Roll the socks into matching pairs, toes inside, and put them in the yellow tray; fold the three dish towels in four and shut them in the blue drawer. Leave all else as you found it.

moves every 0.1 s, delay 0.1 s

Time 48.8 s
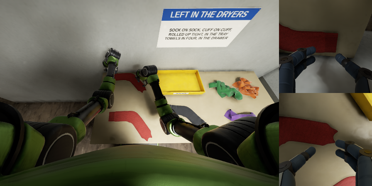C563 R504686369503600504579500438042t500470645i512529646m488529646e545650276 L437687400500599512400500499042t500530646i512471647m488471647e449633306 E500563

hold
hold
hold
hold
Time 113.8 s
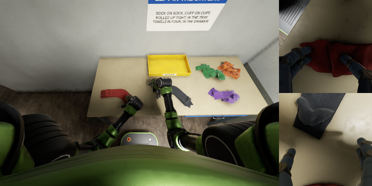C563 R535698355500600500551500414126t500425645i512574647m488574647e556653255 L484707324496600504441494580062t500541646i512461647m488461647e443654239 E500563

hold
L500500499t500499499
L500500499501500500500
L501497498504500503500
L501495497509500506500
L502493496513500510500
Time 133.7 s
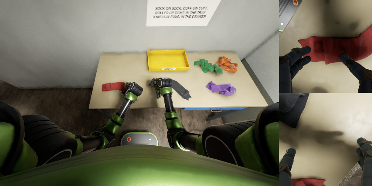C564 R537701355500600500551500414126t500425645i512574647m488574647e557656254 L483699347493599510441488580062t500541645i512461647m488461647e453656254 E500563

L504513494
L503517495
L502519496
L501519497
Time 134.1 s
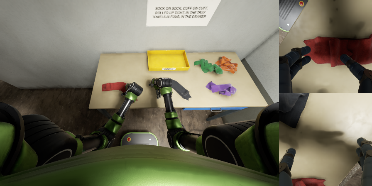C564 R537701355500600500551500414126t500425645i512574647m488574647e557656254 L485702345496600504441494581063t500541645i512461647m488461647e454656254 E500563

L500516498
L500513498
L500510499
L500507499
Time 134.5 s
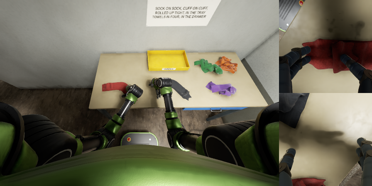C564 R537701355500600500551500414126t500425645i512574647m488574647e557656254 L485708345497600504441495581063t500541645i512461647m488461647e453656254 E500563

L500504499
L500502499
hold
hold
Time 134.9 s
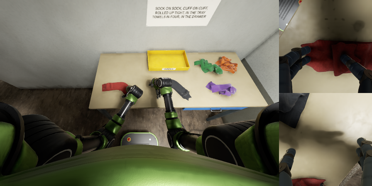C564 R537701355500600500551500414126t500425645i512574647m488574647e557656254 L485710345497600504441495581063t500541645i512461647m488461647e453656254 E500563

hold
L500500497500501500500
L500500495
L499500491500502500500
L499499488500503500500
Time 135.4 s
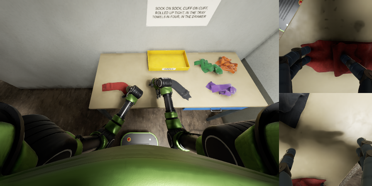C564 R537701355500600500551500414126t500425645i512574647m488574647e557656254 L486710344497600504442495581063t500541645i512461647m488461647e453656253 E500563

L499499485500504500500
L499499484500504500500t500500501
L500500484500504500500
L500500484500504500500
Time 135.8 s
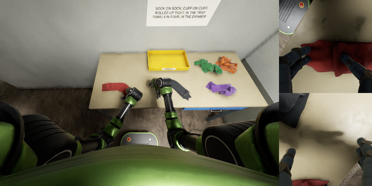C564 R537701355500600500551500414126t500425645i512574647m488574647e557656254 L485710340497600504445495583063t500541645i512461647m488461647e451656250 E500563

L500499484500505500500t500499500
L500499483500505500500
L499499483500504500500
L499500483500504500500
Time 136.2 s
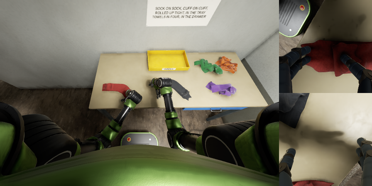C564 R537701355500600500551500414126t500425645i512574647m488574647e557656254 L485710335497600505449494586063t500541646i512461647m488461647e449657246 E500563

L499500483500504500500
L500500483500504500500
L500500483500504500500
L500499484500504500500
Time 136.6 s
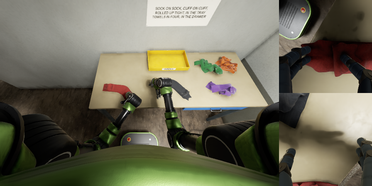C564 R537701355500600500551500414126t500425645i512574647m488574647e557656255 L485710330497600505453494588063t500541646i512461647m488461647e445656241 E500563

L499499484500504500500
L499499485500504499500t500500499
L500500487500504499500
L500500490
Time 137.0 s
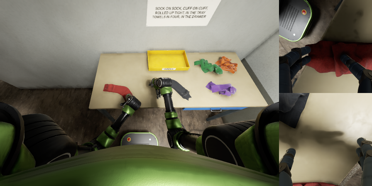C564 R537701355500600500551500414126t500425645i512574647m488574647e557656255 L485710326497600505457495590063t500541645i512461647m488461647e443656238 E500563

L500500493500502500500
Lt500500501
hold
hold
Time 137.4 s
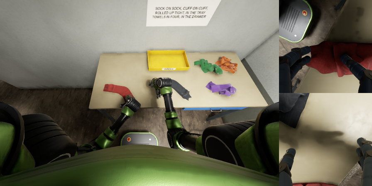C564 R537701355500600500551500414126t500425645i512574647m488574647e557656255 L485710324498600505459495591063t500541645i512461647m488461647e441656236 E500563

hold
L500495499502500501500
L500491498505500502500
L501485497508500503500
L502482495510500504500
L503482493512500506500
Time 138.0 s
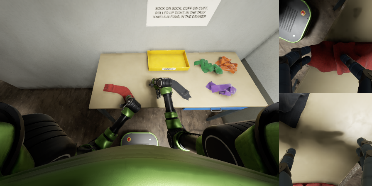C564 R537701355500600500551500414126t500425645i512574647m488574647e557656255 L485708323496600509459491591063t500541646i512461647m488461647e440656235 E500563

L504485491514500507500
L506490487516500508500
L507495484517500508500
L509498480518500508500
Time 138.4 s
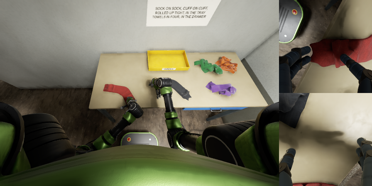C564 R537701355500600500551500414126t500425645i512574647m488574647e557656255 L486703321489597522460475588063t500541646i512461647m488461647e436655234 E500563

L510500477518500508500
L511501476519500508500
L510501478519500509500
L508504482519500509500
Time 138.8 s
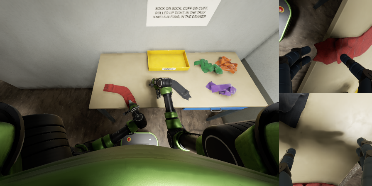C564 R537701355500600500551500414126t500425645i512574647m488574647e557656255 L489703316481590540463455581063t500541646i512461647m488461647e431655235 E500563

L507507486519500509500
L506511489518500508500
L505514491517500507500
L503514493514500506500
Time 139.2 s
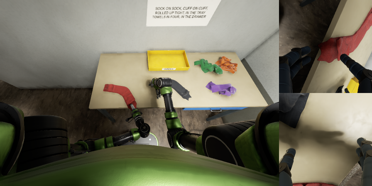C564 R537701355500600500551500414126t500425645i512574647m488574647e557656255 L491704311473577558468436570063t500541646i512461647m488461647e431655239 E500563

L501513495511500505500
L501509497
hold
hold
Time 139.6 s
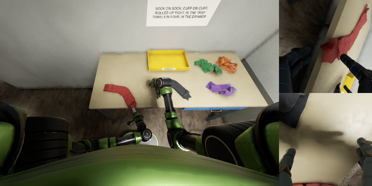C564 R537701355500600500551500414126t500425645i512574647m488574647e557656255 L491708310469567568472426561063t500541646i512461647m488461647e434656241 E500563

hold
hold
L500502501501500500500t500496500i500504500m500504500
L501505503t500495500i500505500m500505500
L502509506501500501500i500505500m500505500
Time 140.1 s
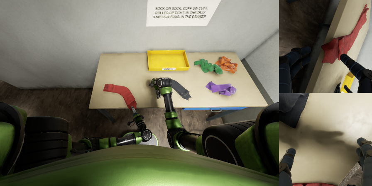C564 R537701355500600500551500414126t500425645i512574647m488574647e557656255 L491709310469566568472425560060t500539646i512462647m488462647e435656242 E500563

L503512509501500501500t500494499i500505500m500505500
L503513510502500501500t500499500i500501500m500501500
L502513511502500501500t500499500i500501500
L499511512502500501500t500501500
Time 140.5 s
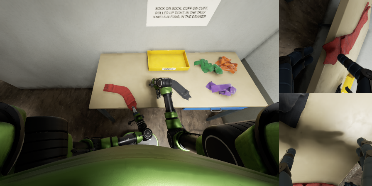C564 R537701355500600500551500414126t500425645i512574647m488574647e557656255 L492712312468565569473424559051t500534645i512466647m488466647e438656242 E500563

L497509512502500501500
L496508511
L495508508502500501500
L497507505
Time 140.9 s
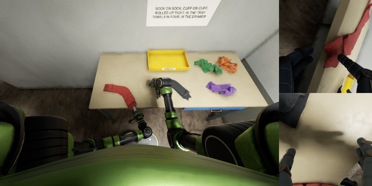C564 R537701355500600500551500414126t500425645i512574647m488574647e557656255 L492715316467563570474423558052t500535645i512466647m488466647e441656242 E500563

L498506502
L500505501
L500504500
L500503499
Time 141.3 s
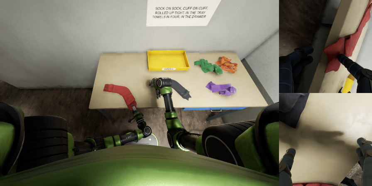C564 R537701355500600500551500414126t500425645i512574647m488574647e557656255 L491717318467562571474422556052t500535645i512466647m488466647e442656243 E500563

hold
hold
hold
L500500498
L501500497
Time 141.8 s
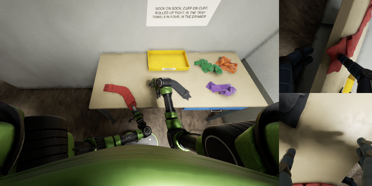C564 R537701355500600500551500414126t500425645i512574647m488574647e557656255 L491718318467562571474422556052t500535645i512466647m488466647e442656243 E500563

L502500496
L502499494
L503499493t500499500
L503499492
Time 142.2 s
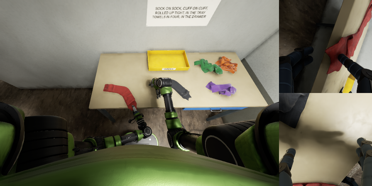C564 R537701355500600500551500414126t500425645i512574647m488574647e557656255 L492718316467562571474422556052t500536645i512466647m488466647e442656243 E500563

L503500492
L503500492
L502500493
L502500494
